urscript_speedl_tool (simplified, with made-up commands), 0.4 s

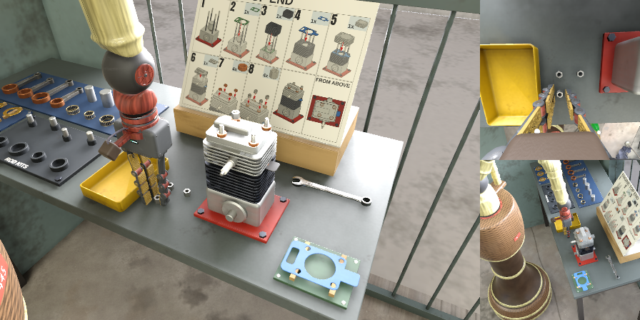R -180 519 546, 0 100 0, 89 0 -45, 24. Camera 542, -1 62 78, 100 1 0

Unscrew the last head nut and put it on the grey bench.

speedl(in_tool([0.001, 0.000, -0.149, 0.00, 0.00, 0.00]), a=5)
rq_move(208)
